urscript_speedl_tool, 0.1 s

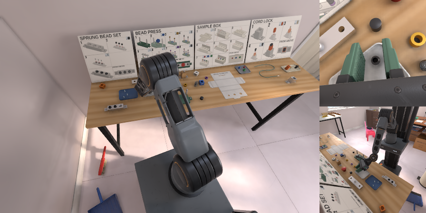R -40 659 657, 28 58 77, 94 -1 -34, 30. Camera 703, 0 81 58, 100 0 0

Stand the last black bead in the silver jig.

speedl(in_tool([-0.041, 0.000, 0.035, 0.00, 0.00, 0.00]), a=5)
rq_move(175)
